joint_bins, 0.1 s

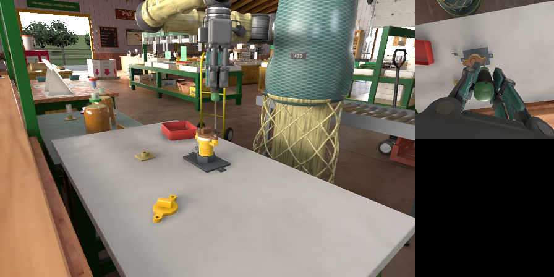R joints 93 40 93 104 -87 -94 -66, 732 -111 256, 0 0 -100, 76 65 0, 28. Torso joints 703. Camera 1374 209 331, -84 -45 -32, -48 88 2

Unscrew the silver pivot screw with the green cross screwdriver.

130 128 128 128 129 128 166 34 124
